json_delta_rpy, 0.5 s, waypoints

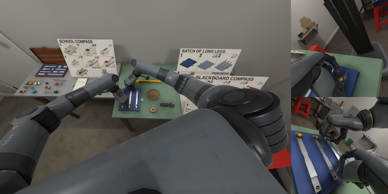R 565 -88 21, -2 14 -99, -14 98 14, 0, tips 35 77 94, 30 110 120, 6 40 65, -13 38 59. L 452 8 25, 0 1 -100, 88 47 1, 9, tips 17 -28 107, 26 -64 109, 6 -44 74, -13 -40 67. Base. Head -24 61. Camera 110 -26 696, 44 -19 -88, -40 -92 0

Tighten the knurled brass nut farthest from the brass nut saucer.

{"right": {"position": {"x": -0.1, "y": -0.4, "z": -1.7}, "rotation": {"roll": -0.5, "pitch": -0.1, "yaw": 0.0}, "thumb": {"thumb_x": 0.0, "thumb_y": -0.2, "thumb_z": 0.2}, "index": {"index_x": 0.0, "index_y": -2.4, "index_z": 1.5}, "middle": {"middle_x": 0.0, "middle_y": -0.6, "middle_z": 0.0}, "ring": {"ring_x": 0.3, "ring_y": 0.0, "ring_z": -0.1}}, "left": {"position": {"x": 4.9, "y": 4.1, "z": -0.7}, "rotation": {"roll": -0.5, "pitch": -0.6, "yaw": 57.6}, "thumb": {"thumb_x": 0.0, "thumb_y": 0.2, "thumb_z": 0.1}, "index": {"index_x": -0.4, "index_y": 0.5, "index_z": 0.2}, "middle": {"middle_x": 0.0, "middle_y": 0.0, "middle_z": 0.1}, "ring": {"ring_x": -0.2, "ring_y": -0.2, "ring_z": -0.6}}}
